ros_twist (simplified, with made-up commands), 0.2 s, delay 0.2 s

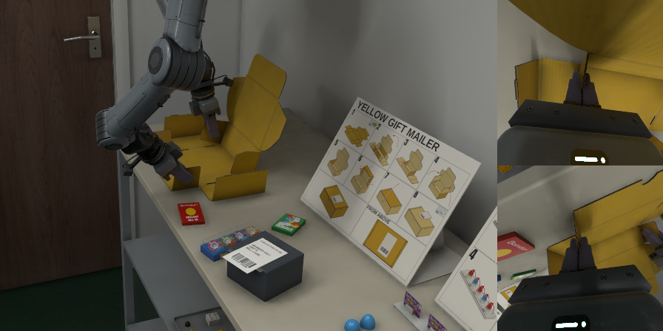R 57 -87 44, 69 20 -70, -1 97 26, 6. L 223 158 44, 25 0 -97, 1 -100 0, 6. Base. Camera -462 -1616 863, 37 82 -44, 92 -40 4

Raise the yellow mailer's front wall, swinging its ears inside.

right_twist: {linear: {x: 0.033, y: -0.002, z: 0.023}, angular: {x: -0.01, y: 0.67, z: 0.03}}
right_gripper: {position: 0.000}
left_twist: {linear: {x: 0.000, y: 0.000, z: 0.000}, angular: {x: 0.00, y: 0.00, z: 0.00}}
left_gripper: {position: 0.000}
cmd_vel: {linear: {x: 0.000, y: 0.000}, angular: {z: 0.00}}
